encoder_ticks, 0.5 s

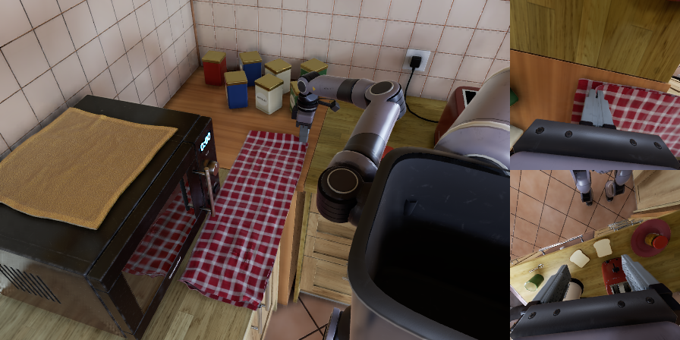R joints 154 20 -121 83 -32 98 -130, 374 -124 401, 0 0 -100, 0 100 0, 94. L joints 100 -7 113 74 -108 -72 38, 483 471 53, -3 1 -100, -98 -18 2, 2. Torso joints 420. Camera -461 181 844, 64 33 -69, 44 -90 -2
3801,2270,673,2990,1680,3163,571,94,3187,1968,3336,2894,821,1224,2479,2,420

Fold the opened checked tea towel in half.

3801,2270,673,2990,1680,3163,571,94,3140,1983,3347,2844,855,1260,2501,42,420
